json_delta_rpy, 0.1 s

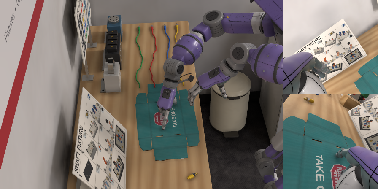R 555 -57 2, -1 -3 -100, 47 88 -3, 96, tips 13 -30 114, 24 131 110, 6 35 68, -9 29 68. L 436 202 349, 0 0 -100, -100 0 0, 96, tips 15 12 123, 21 -106 124, 4 -106 125, -13 -107 122. Base. Camera 659 1388 1498, 0 -73 -68, -100 5 -6

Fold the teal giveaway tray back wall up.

{"right": {"thumb": {"thumb_x": 1.0, "thumb_y": 0.8, "thumb_z": 0.5}, "index": {"index_x": -0.5, "index_y": -1.4, "index_z": 1.0}, "middle": {"middle_x": 0.0, "middle_y": 1.1, "middle_z": -1.0}, "ring": {"ring_x": 0.1, "ring_y": 1.2, "ring_z": -1.2}}}
